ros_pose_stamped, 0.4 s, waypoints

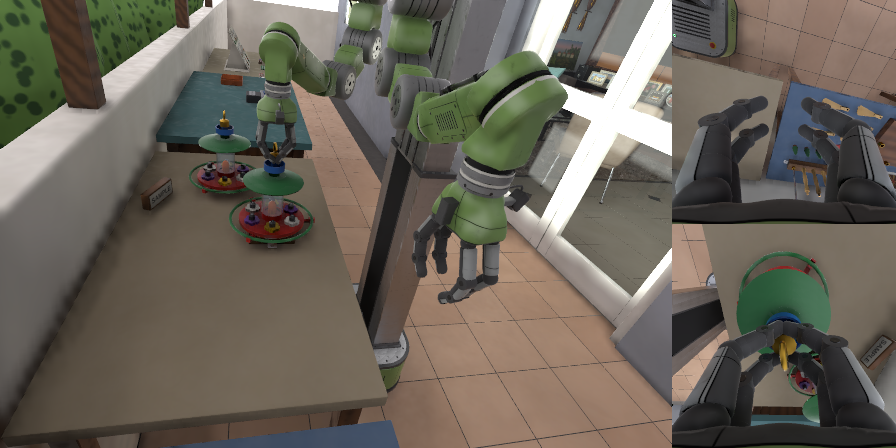R 344 132 232, 0 0 -100, 100 4 0, 0, tips 19 -5 145, 18 3 144, -18 6 145, -18 -3 144. L 135 655 283, 0 0 -100, -21 98 0, 36, tips 18 26 147, 18 -26 147, -18 -26 147, -18 26 147. Base. Camera 404 1004 611, -23 -81 -54, -97 19 13
right_pose: {position: {x: 0.3435, y: 0.1317, z: 0.2320}, orientation: {x: 0.692, y: 0.722, z: 0.001, w: 0.001}}
right_gripper: {position: 0.0000}
right_thumb: {thumb_x: 0.0192, thumb_y: -0.0051, thumb_z: 0.1451}
right_index: {index_x: 0.0184, index_y: 0.0035, index_z: 0.1444}
right_middle: {middle_x: -0.0184, middle_y: 0.0056, middle_z: 0.1446}
right_ring: {ring_x: -0.0184, ring_y: -0.0029, ring_z: 0.1440}
left_pose: {position: {x: 0.1345, y: 0.6549, z: 0.2833}, orientation: {x: -0.104, y: 0.995, z: 0.000, w: 0.002}}
left_gripper: {position: 0.0362}
left_thumb: {thumb_x: 0.0184, thumb_y: 0.0262, thumb_z: 0.1468}
left_index: {index_x: 0.0184, index_y: -0.0260, index_z: 0.1471}
left_middle: {middle_x: -0.0184, middle_y: -0.0264, middle_z: 0.1466}
left_ring: {ring_x: -0.0184, ring_y: 0.0261, ring_z: 0.1469}
base: {forward: 0.0000, left: 0.0000, turn_left: 0.000}

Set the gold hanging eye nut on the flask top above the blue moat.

right_pose: {position: {x: 0.3433, y: 0.1313, z: 0.2312}, orientation: {x: 0.397, y: 0.918, z: -0.001, w: 0.000}}
right_gripper: {position: 0.0218}
right_thumb: {thumb_x: 0.0185, thumb_y: -0.0175, thumb_z: 0.1470}
right_index: {index_x: 0.0184, index_y: 0.0193, index_z: 0.1465}
right_middle: {middle_x: -0.0184, middle_y: 0.0178, middle_z: 0.1467}
right_ring: {ring_x: -0.0184, ring_y: -0.0183, ring_z: 0.1464}
left_pose: {position: {x: 0.1345, y: 0.6549, z: 0.2834}, orientation: {x: -0.104, y: 0.995, z: 0.000, w: 0.002}}
left_thumb: {thumb_x: 0.0184, thumb_y: 0.0261, thumb_z: 0.1469}
left_index: {index_x: 0.0184, index_y: -0.0265, index_z: 0.1471}
left_middle: {middle_x: -0.0184, middle_y: -0.0265, middle_z: 0.1465}
left_ring: {ring_x: -0.0184, ring_y: 0.0258, ring_z: 0.1468}
base: {forward: -0.0002, left: 0.0000, turn_left: 0.000}
